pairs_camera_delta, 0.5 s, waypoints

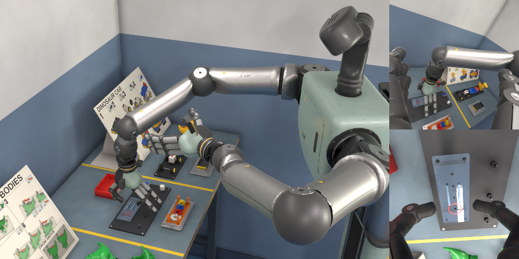R -223 256 1694, 0 87 50, 96 15 -25, 48, tips 0 -34 130, 23 103 129, 0 32 131, -23 103 129. L -62 -6 1347, -61 -34 71, 74 -58 36, 126, tips 0 76 145, 23 -74 147, 0 -74 147, -23 -74 147. Camera 1118, 2 -86 -50

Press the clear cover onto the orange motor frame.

R: position x=+1 y=+12 z=+7 grip=-1 thumb thumb_x=+0 thumb_y=+0 thumb_z=-1 middle middle_x=+0 middle_y=-1 middle_z=+0 ring ring_x=+0 ring_y=+0 ring_z=+0 | L: position x=+0 y=+0 z=+0 rotation rx=+0.0 ry=+0.0 rz=+0.1
